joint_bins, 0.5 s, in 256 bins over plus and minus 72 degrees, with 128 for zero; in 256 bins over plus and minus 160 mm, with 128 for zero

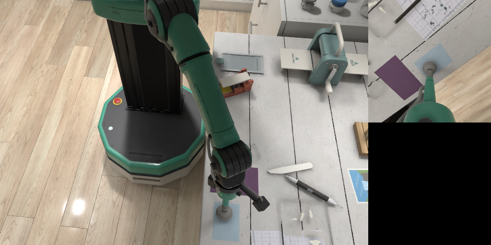R joints -31 87 -9 45 0 51 154, 609 329 5, 11 6 -99, 84 -54 6, 40. Torso joints 725. Camera 877 242 867, -53 -5 -85, -10 99 1

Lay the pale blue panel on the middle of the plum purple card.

128 132 128 124 128 129 128 255 128
